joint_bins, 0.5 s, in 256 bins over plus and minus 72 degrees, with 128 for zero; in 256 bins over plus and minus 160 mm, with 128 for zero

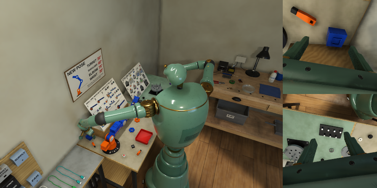R joints 112 49 -119 111 -108 84 -29, 436 -240 248, 1 1 -100, -89 45 0, 65. L joints 79 79 -122 62 147 -46 -85, 365 641 71, 26 -12 -96, 81 56 15, 96. Torso joints 408. Base. Camera -797 671 1354, 72 -33 -62, -42 -91 -1

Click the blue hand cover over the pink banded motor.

128 128 128 128 128 128 128 151 128 128 128 129 127 128 129 223 128 128 128 128
